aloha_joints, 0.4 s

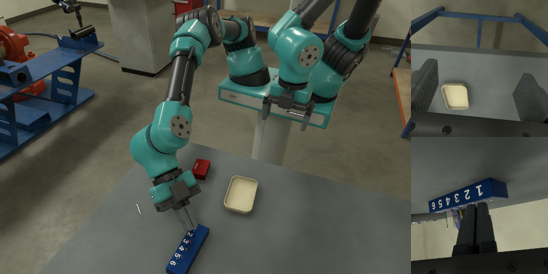R joints -14 70 47 28 41 -70, 861 51 44, 33 67 -67, -89 45 1, 1. L joints -21 25 122 -28 44 43, 511 142 138, 0 0 -100, 0 100 0, 94. Camera 1166 261 574, -69 -38 -62, -48 88 0
[-0.366, 0.445, 2.121, -0.480, 0.766, 0.746, 1.00, -0.245, 1.218, 0.817, 0.486, 0.714, -1.222, 0.01]

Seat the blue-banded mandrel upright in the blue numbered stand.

[-0.366, 0.445, 2.121, -0.480, 0.766, 0.746, 1.00, -0.245, 1.218, 0.817, 0.485, 0.714, -1.221, 0.25]
